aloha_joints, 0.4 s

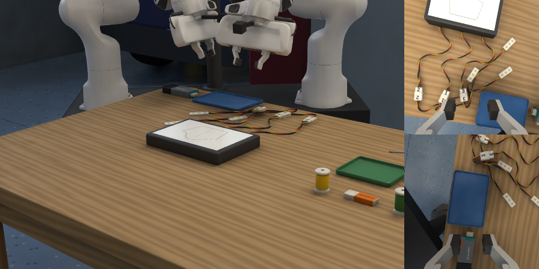R joints 22 -15 29 156 29 13 -32, 378 -20 136, 27 32 -91, 83 -55 5, 30. L joints 28 1 2 139 13 16 -12, 552 88 145, 33 -26 -91, -50 -86 7, 45. Camera 2221 6 520, -95 -2 -32, -1 100 -3
[0.481, 0.013, 0.035, 2.426, 0.233, 0.281, -0.202, 0.56, 0.385, -0.256, 0.512, 2.728, 0.506, 0.227, -0.555, 0.37]

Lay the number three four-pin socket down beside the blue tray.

[0.471, 0.078, 0.020, 2.288, 0.126, 0.578, -0.100, 0.38, 0.385, -0.256, 0.511, 2.728, 0.507, 0.227, -0.556, 0.37]
